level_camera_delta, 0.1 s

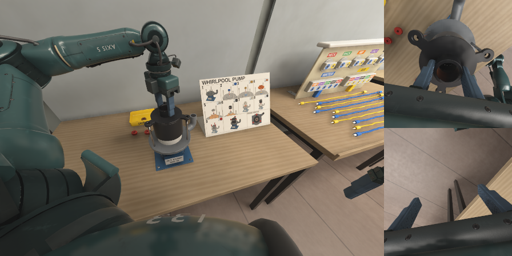R 414 301 93, 0 100 0, -88 0 48, 110. L -93 249 384, 0 100 0, 73 0 -68, 49. Base. Head 29 41. Camera 507, 0 66 75, 100 0 0

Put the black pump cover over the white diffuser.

R500500500 L500514499500500500494 B500500500
